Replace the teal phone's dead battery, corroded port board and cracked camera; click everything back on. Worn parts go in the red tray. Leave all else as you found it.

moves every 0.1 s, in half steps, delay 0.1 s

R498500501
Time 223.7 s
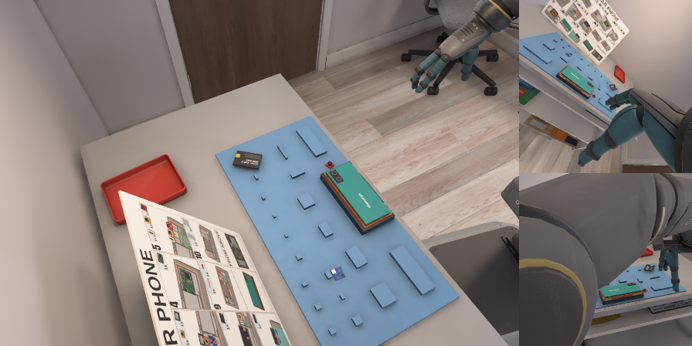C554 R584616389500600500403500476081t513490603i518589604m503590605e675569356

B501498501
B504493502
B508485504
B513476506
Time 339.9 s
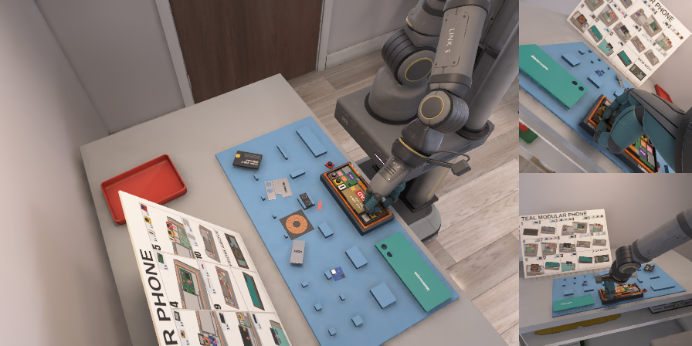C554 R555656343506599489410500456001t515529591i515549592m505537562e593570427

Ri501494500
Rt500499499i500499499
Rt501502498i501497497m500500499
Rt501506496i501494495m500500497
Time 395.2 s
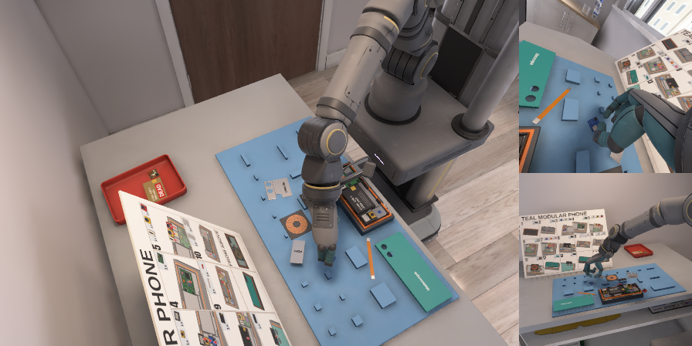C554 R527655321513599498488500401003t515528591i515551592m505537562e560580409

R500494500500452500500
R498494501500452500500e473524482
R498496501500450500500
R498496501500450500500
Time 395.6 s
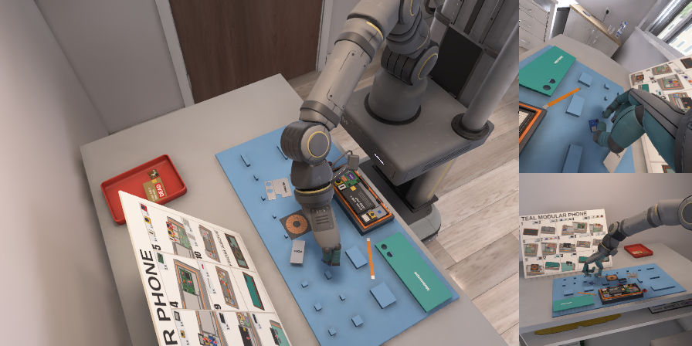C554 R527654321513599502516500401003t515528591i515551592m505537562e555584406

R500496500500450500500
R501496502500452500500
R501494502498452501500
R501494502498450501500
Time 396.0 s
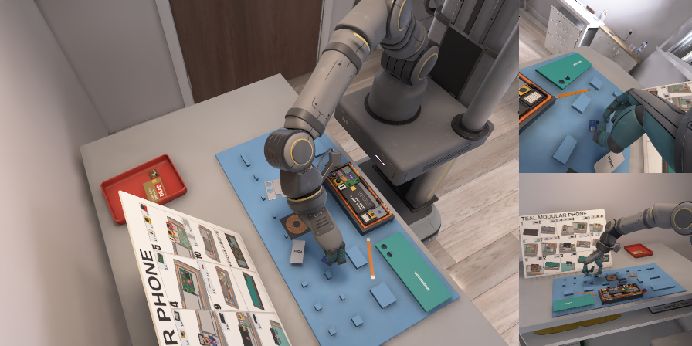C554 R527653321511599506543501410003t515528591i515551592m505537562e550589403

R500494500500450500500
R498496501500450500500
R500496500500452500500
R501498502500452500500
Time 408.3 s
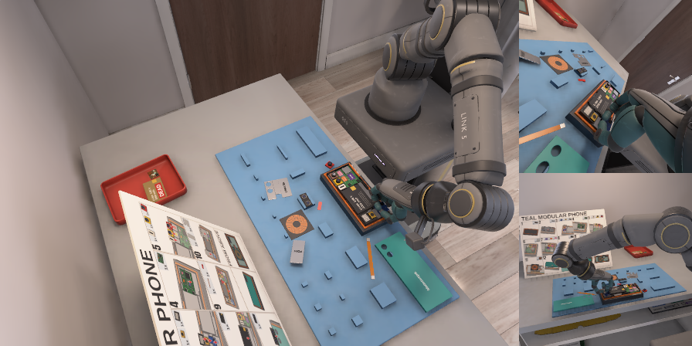C554 R554654339490599504455492589000t515530591i515547592m506538553e583587390

R498510501
R498506501
R498504501
R497502499
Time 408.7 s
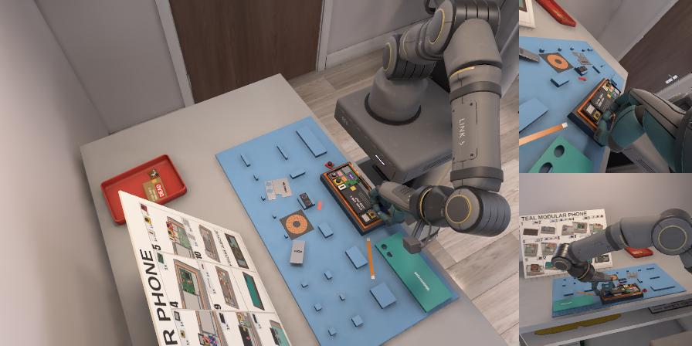C554 R554656339490599505456491589000t515530591i515547592m506538553e583588389

hold
R497500499496500501500
R497500499494500502500
R498500501489500504500
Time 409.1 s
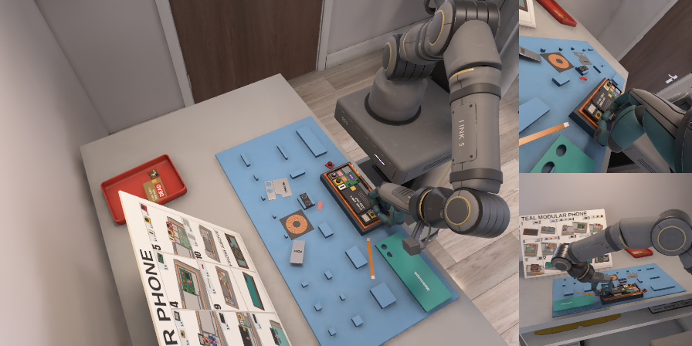C554 R553656339489599505456491589000t515530591i515547592m506538553e583588389

R499500503485500505500
R499500503483500506500
R499502503485500505500
R499500503
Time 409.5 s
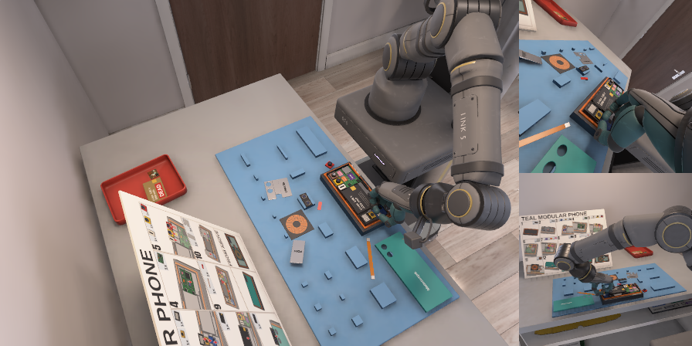C554 R553656339487599497456497590000t515531591i515547592m506538553e583585392

R499500503
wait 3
Rt501505497i501496498
R499498503t500501500i500499500
R499494503t500499500i500501500
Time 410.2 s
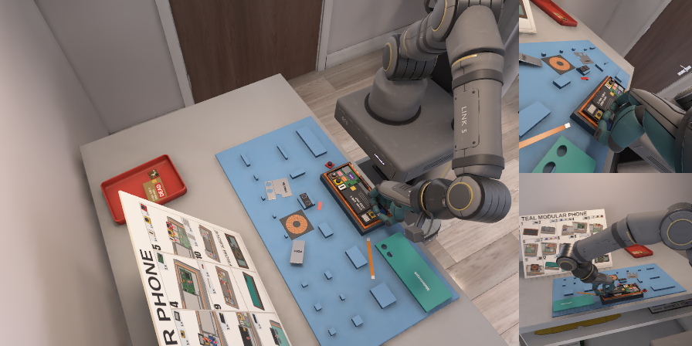C554 R553656339486599494456499590000t515530591i515547593m506538553e583584393

R499490503500498500500t500498500i500502500
R498478501500492500500t500497500i500503500
R499468503500482500500t500494500i499507500m500499504
R494462506500470500500t500496499i499506499m500500505
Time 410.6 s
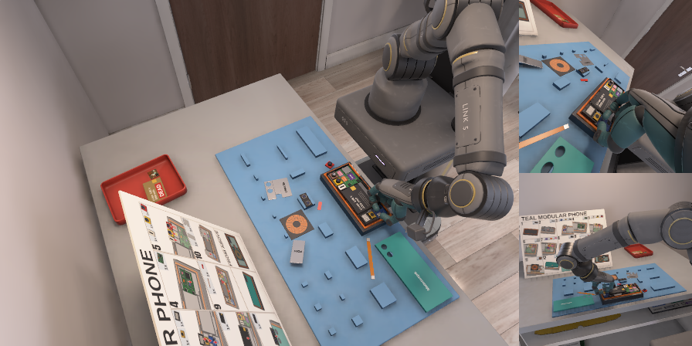C554 R553654339486599493453499588004t515527591i515550593m506537554e584583394

R490462514499460498500t500498500m500500505
R484468520499454498500m500500505
R479472524499452498500m500499504
R476478529502450499500m500500503
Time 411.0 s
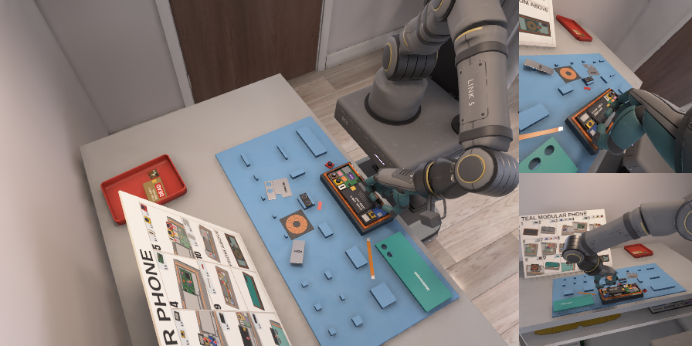C554 R551648341489599490433500574008t515525591i515554592m506537560e584578403

R476482529502450499500i500499500
R475484532502450499500
R475486532500450500500m500500501
R473488532500450500500
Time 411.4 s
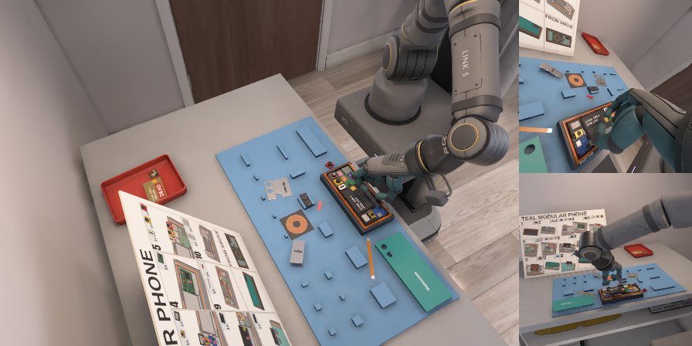C554 R547645347493599488413500549007t515525591i515554592m506537562e584573414

R473490532500450500500
R473492532502450499500
R473492532502450499500
R473492532502450499500
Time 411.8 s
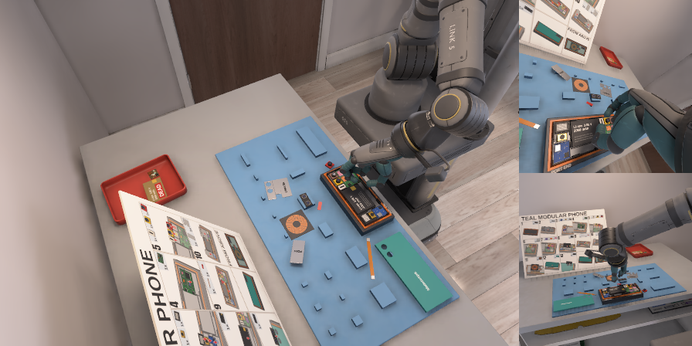C554 R544644351496599487403500526007t515525591i515554592m506537562e584570426

R473492532502450499500
R473494532502450499500
R471496533500452500500
R473500532500450500500
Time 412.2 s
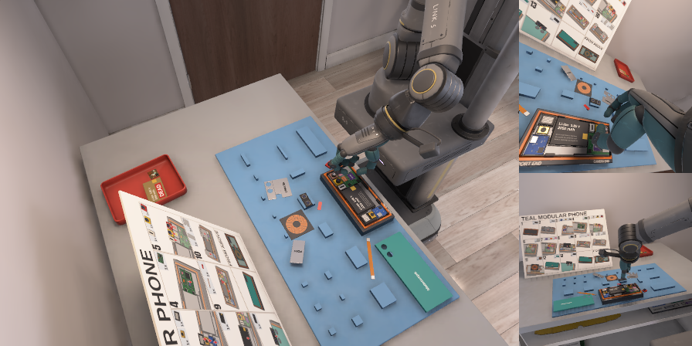C554 R539643356500599487400500498007t515525591i515554592m506537562e584570437

R473502532500450500500
R475508532502450499500
R476514529502452499500
R482526521502458499500
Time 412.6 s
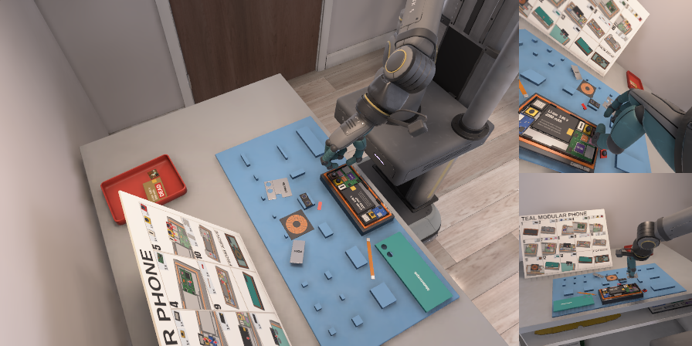C554 R536644361504599488405500470007t515525591i515554592m506537562e585571446

R487532513500468500500
R494526506500480500500
hold
R498506501
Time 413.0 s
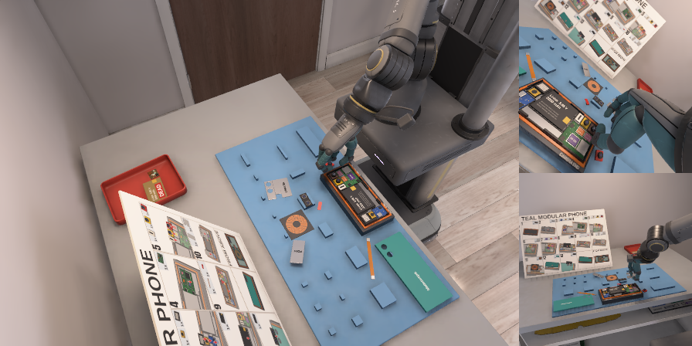C554 R534649363505599489410500456007t515525591i515554592m506537562e584571448

hold
hold
hold
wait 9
R498512501
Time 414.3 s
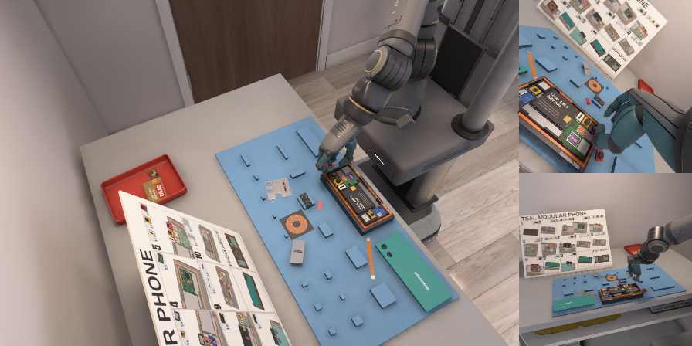C554 R534649363505599489410500456007t515525591i515554592m506537562e584571447

R498524501
R498534501
R500532500
R500528500
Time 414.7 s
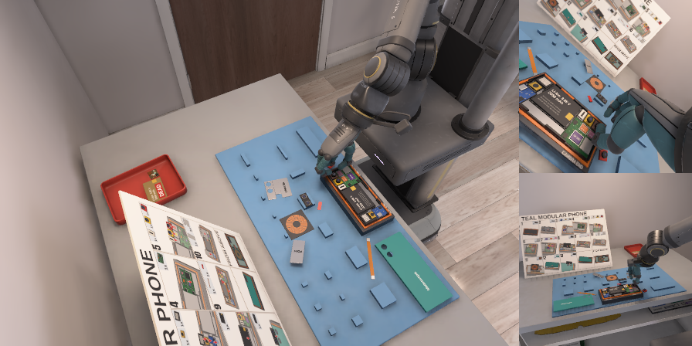C554 R534653363505599489410500456007t515525591i515554592m506537562e584571445

R500520500
R498514501
R498510501
hold
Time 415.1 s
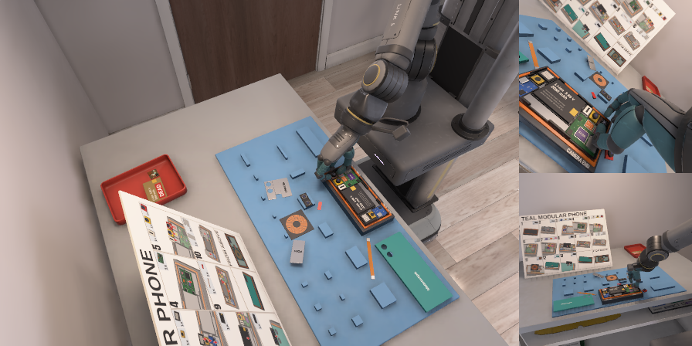C554 R534656363505599489410500456007t515525591i515554592m506537562e584570443

hold
hold
Rt500502500i500497500
Rt500504500i501495500
R498500501i501495500
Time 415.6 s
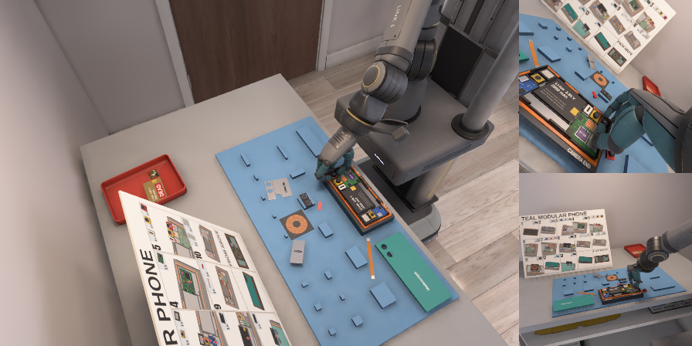C554 R534656363505599489410500456006t515526591i515552592m506537562e584570442

Ri501495500
Rt500499499i500498499
Rt500502497i500496497m500500498
Rt501505496i501495496m500500497
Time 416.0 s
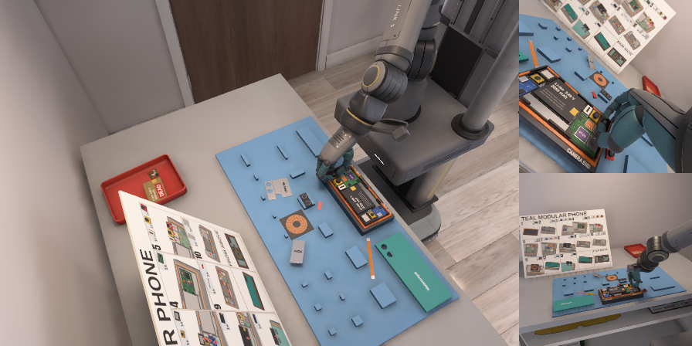C554 R534656363505599489410500456004t515526591i515549592m506537562e584570442

Rt501506497i501495497
Rt501507497i501494497m500500497
hold
Rm500500497
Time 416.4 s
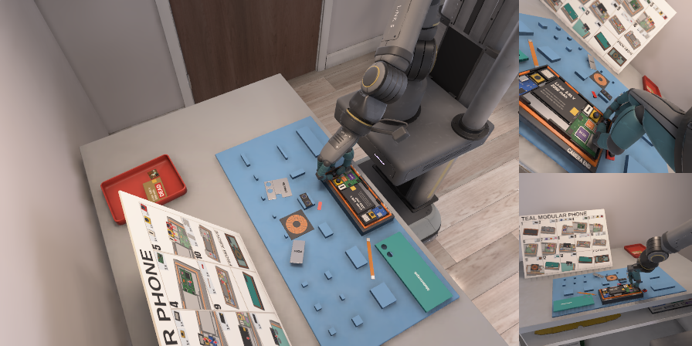C554 R534657363505599489410500456004t515526590i515549591m506537558e584570442

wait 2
R498496501m500500498
R498492501
R498488501
R498482501m500500498
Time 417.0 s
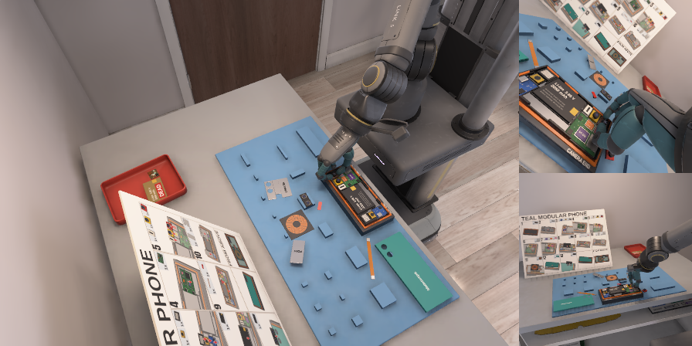C554 R534656363505599489410500456004t515526590i515549591m506537555e584570443

R498476501
R499470503
R500468500
R500468500e493502523
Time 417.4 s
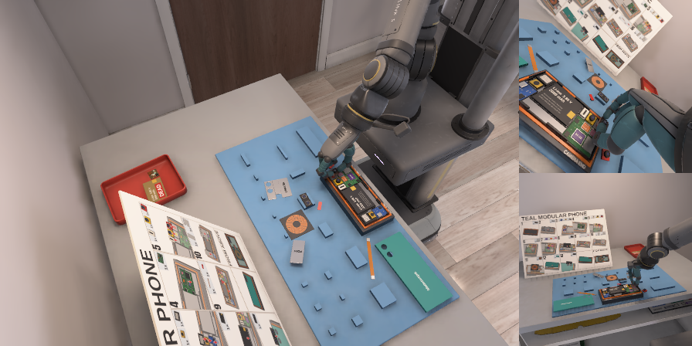C554 R534652363505599489410500456004t515526590i515549591m506537553e584571446

R500478500e493502515
hold
hold
R498498501
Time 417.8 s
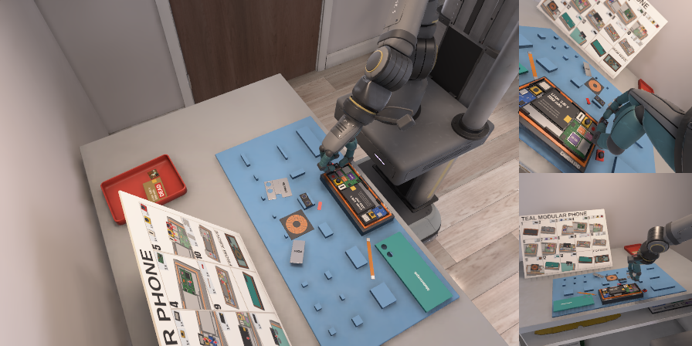C554 R534649363505599489410500456004t515526590i515549591m506537553e583571448

hold
hold
R472498493
R442496484498500501500
R409494474
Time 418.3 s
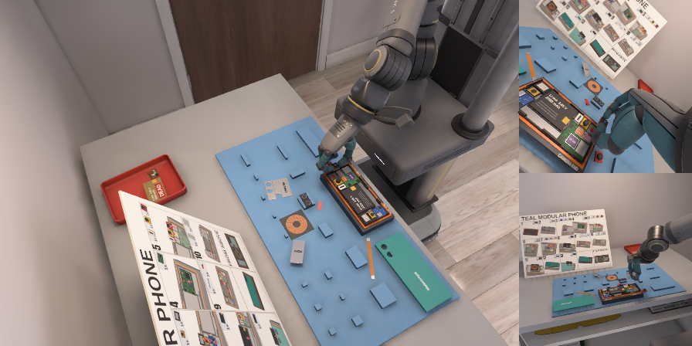C554 R531648362505599489410500456004t515526590i515549591m506537553e583571445

R390492468497500503500
R376490464
R367488463498502505500
R362488463498502505500
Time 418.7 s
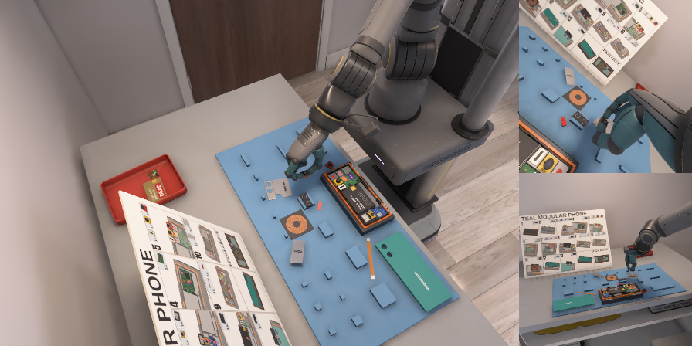C554 R513647356505599488410499456004t515526590i515549591m506537553e580570430

R361488463498502507500
R357490473
R358494481498500505500
R357496496
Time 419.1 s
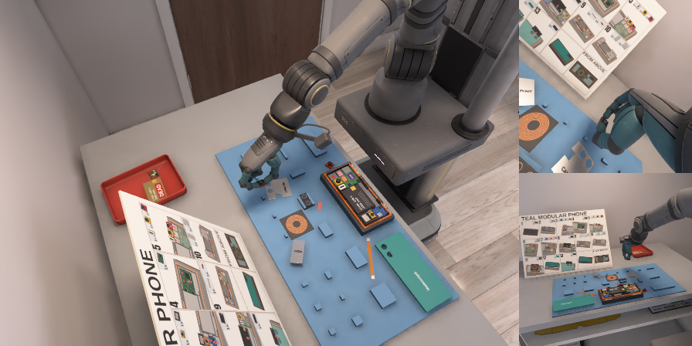C554 R490645351502599488410497457004t515526590i515549591m506537553e572575412

R358498506495500504500
R360500523496500506500
R362500535
R365502544
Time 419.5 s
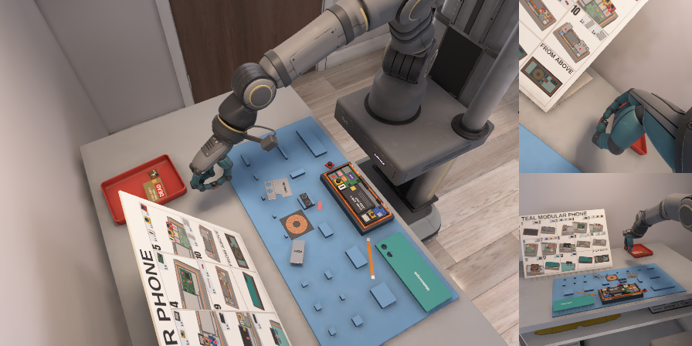C554 R467645352500599487410494457004t515526590i515549591m506537553e558582406

R368502552497502503500
R369506555495502504500
R371508557496502506500
R379514554
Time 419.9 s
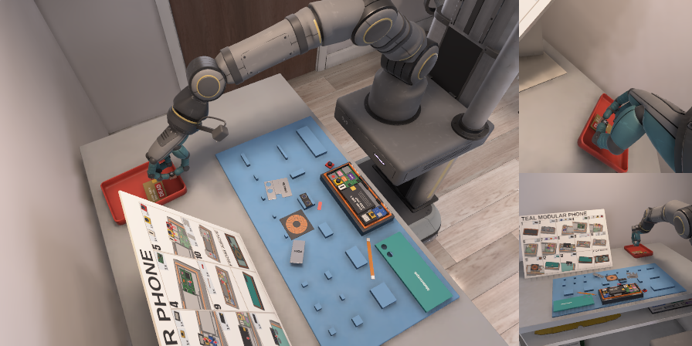C554 R446646360498599486410492457004t515526590i515549591m506537553e542594407

R394520547
R418532539497500503500
R444542528
R469534515
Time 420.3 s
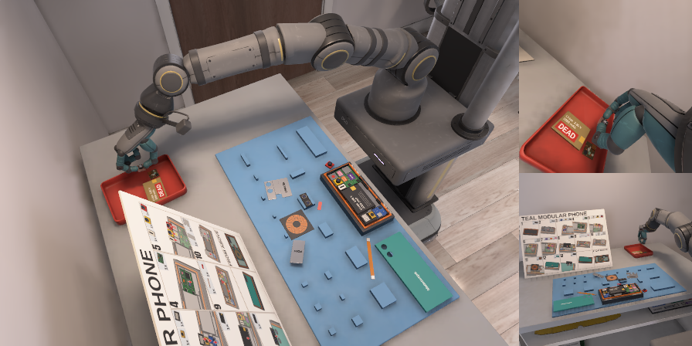C554 R431650367497599485410491457004t515526590i515549591m506537553e529610410

R486520507
hold
hold
hold
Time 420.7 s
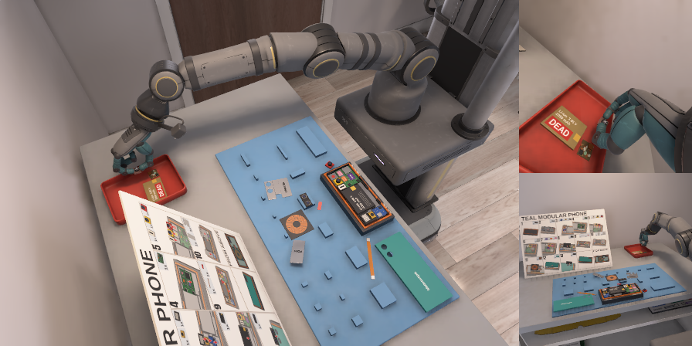C554 R429653368496599485410490457004t515526590i515549591m506537553e528613411

R496514501
R494530500
R492540501
R492540501
R494532502
